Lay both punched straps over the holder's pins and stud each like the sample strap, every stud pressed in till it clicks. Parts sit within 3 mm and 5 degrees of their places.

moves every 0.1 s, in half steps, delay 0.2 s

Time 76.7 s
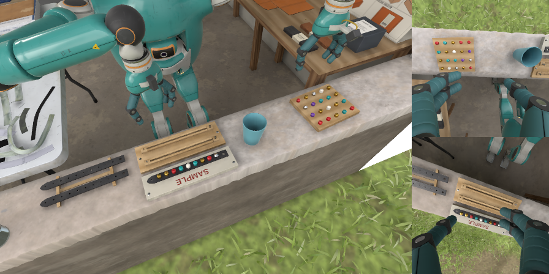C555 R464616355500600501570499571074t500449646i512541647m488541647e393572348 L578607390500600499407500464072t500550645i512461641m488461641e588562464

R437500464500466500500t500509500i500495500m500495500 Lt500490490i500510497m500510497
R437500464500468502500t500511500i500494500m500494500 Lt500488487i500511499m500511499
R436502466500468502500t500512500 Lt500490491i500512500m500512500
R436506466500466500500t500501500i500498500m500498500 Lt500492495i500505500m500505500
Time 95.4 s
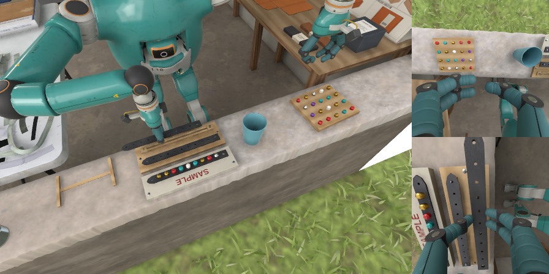C555 R462652362499600501464498593020t500480645i512517646m488517646e387594347 L578607391500600499407500464013t500516630i512485631m488485631e588562464

R525522508
R509518504
R502510500
R500504500
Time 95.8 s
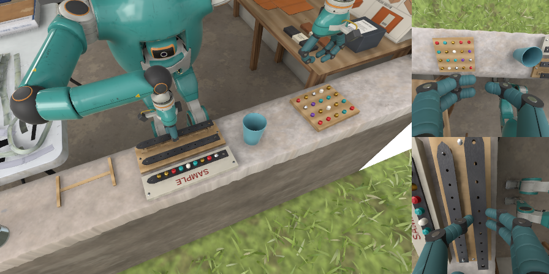C555 R470657365499600501464499593020t500480645i512517646m488517646e399598346 L578607391500600499407500464013t500516630i512485631m488485631e588562464

R500502500
hold
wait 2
R500502500500502498500
R500504502501502496500
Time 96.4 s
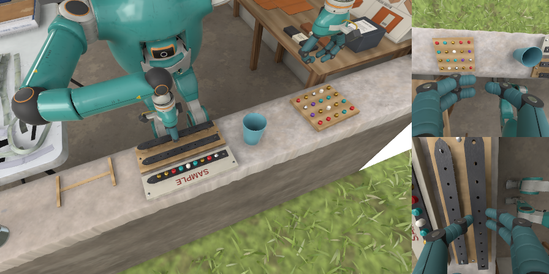C555 R470658365499600501464499593020t500480645i512517646m488517646e399599346 L578607391500600499407500464013t500516630i512485631m488485631e588562464

R500506502
R500508500
R500510500
R500510500
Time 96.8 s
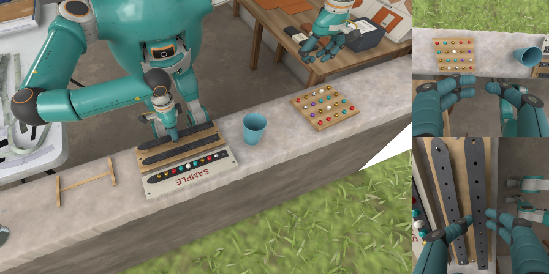C555 R470659365501600501465499594020t500480645i512517646m488517646e398599346 L578607391500600499407500464013t500516630i512485631m488485631e588562464

R500508500
R500508500
R500508500
R500508500
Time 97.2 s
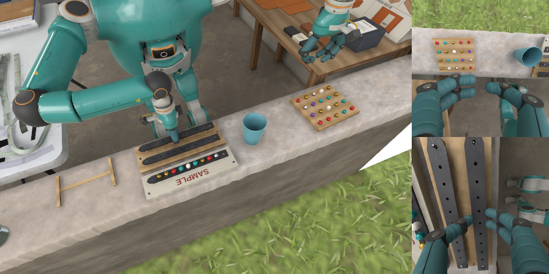C555 R470661365501600501465499593020t500480645i512517646m488517646e398600346 L578607391500600499407500464013t500516630i512485631m488485631e588562464

R500506500
R500504500
R500504500
hold
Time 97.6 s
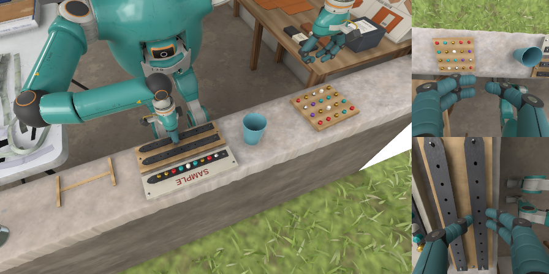C555 R470662365501600501465499593020t500480645i512517646m488517646e398601346 L578607391500600499407500464013t500516630i512485631m488485631e588562464

hold
Rt500511496i500491497m500491497
Rt500501500i500499500m500499500
Rt500499500i500501500m500501500
Rt500498500i500503500m500503500
Rt500497500i500504500m500504500
Rt500496500m500504500
Rt500496500i500503500
Rt500496500i500503500m500501500
